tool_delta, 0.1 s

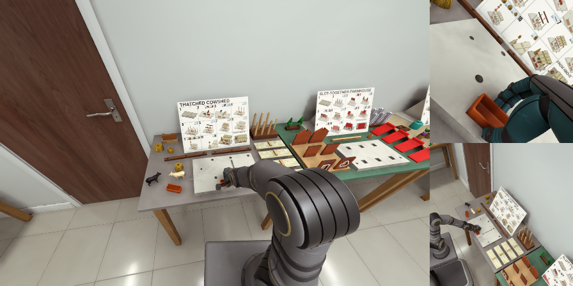R 61 622 401, -1 100 0, -14 0 99, 29, tips 12 18 104, 20 60 105, 5 61 105. Base. Camera 662, 0 68 74, 100 0 0

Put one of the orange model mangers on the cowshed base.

R500501491500500500509t500493500i500506500m500506500 B500500500
